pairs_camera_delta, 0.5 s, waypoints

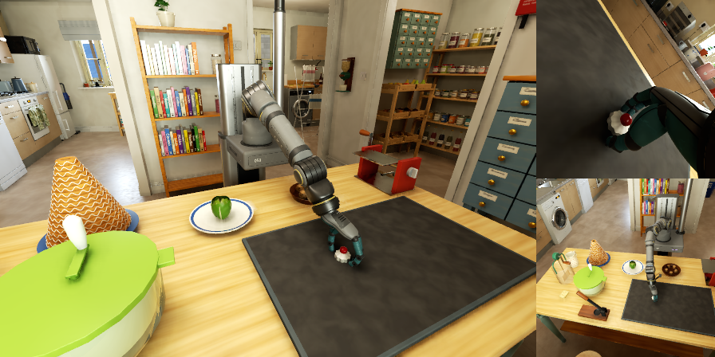R 181 183 582, 0 91 42, 68 30 -67, 47, tips 13 9 105, 18 69 106, 3 69 105. Base. Camera 433, -1 -91 -41

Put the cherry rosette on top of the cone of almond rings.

position x=+0 y=+2 z=+1 rotation rx=+0.0 ry=+0.0 rz=+0.0 grip=-11 thumb thumb_x=+0 thumb_y=+6 thumb_z=+0 index index_x=+0 index_y=-5 index_z=+0 middle middle_x=+0 middle_y=-7 middle_z=+0 | base forward=+0 left=-1 turn_left=+0.0
